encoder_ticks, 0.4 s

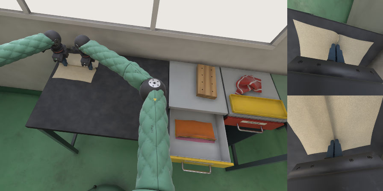R joints 81 3 -89 60 -98 85 -32, 914 176 863, 0 0 -100, 100 -1 0, 2. L joints 86 44 -98 78 89 -79 -56, 922 346 863, 0 0 -100, 100 0 0, 2. Torso joints 657. Base. Camera 239 -174 1709, 51 -2 -86, 9 -99 7
2971,2077,1031,2732,931,3016,1687,2,3031,2546,933,2936,3062,1152,1416,2,657,0,0,2048

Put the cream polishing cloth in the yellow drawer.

2997,2082,1044,2746,946,3042,1693,0,3056,2555,948,2955,3068,1114,1423,0,657,0,0,2048
